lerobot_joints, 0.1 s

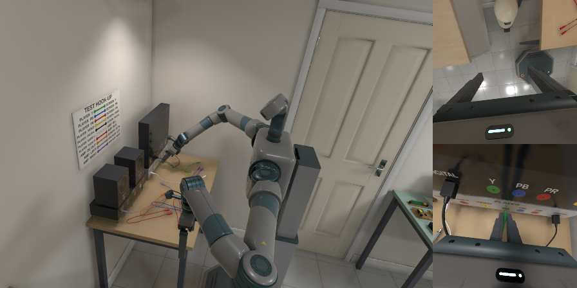R joints 86 56 -123 84 -124 27 57, 733 -480 863, 55 0 -83, -1 -100 0, 10. L joints 81 90 -68 142 -80 98 -127, 333 420 1116, 0 0 -100, 0 -100 0, 128. Torso joints 802. Base. Camera 209 1126 1918, 8 -88 -46, -98 -16 13
{"right_j1.pos": 85.9, "right_j2.pos": 55.5, "right_j3.pos": -123.4, "right_j4.pos": 83.5, "right_j5.pos": -123.6, "right_j6.pos": 27.3, "right_j7.pos": 56.7, "right_grip.pos": 8, "left_j1.pos": 80.5, "left_j2.pos": 89.7, "left_j3.pos": -67.8, "left_j4.pos": 142.2, "left_j5.pos": -79.9, "left_j6.pos": 97.7, "left_j7.pos": -126.7, "left_grip.pos": 100, "t1.pos": 802.2, "forward.pos": 0.0, "left.pos": 0.0, "turn_left.pos": 0.0}

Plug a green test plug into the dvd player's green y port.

{"right_j1.pos": 85.9, "right_j2.pos": 54.7, "right_j3.pos": -123.5, "right_j4.pos": 82.1, "right_j5.pos": -122.2, "right_j6.pos": 26.8, "right_j7.pos": 55.6, "right_grip.pos": 0, "left_j1.pos": 80.5, "left_j2.pos": 89.6, "left_j3.pos": -67.8, "left_j4.pos": 142.2, "left_j5.pos": -80.0, "left_j6.pos": 97.8, "left_j7.pos": -126.7, "left_grip.pos": 100, "t1.pos": 802.2, "forward.pos": 0.1, "left.pos": 0.0, "turn_left.pos": 0.0}
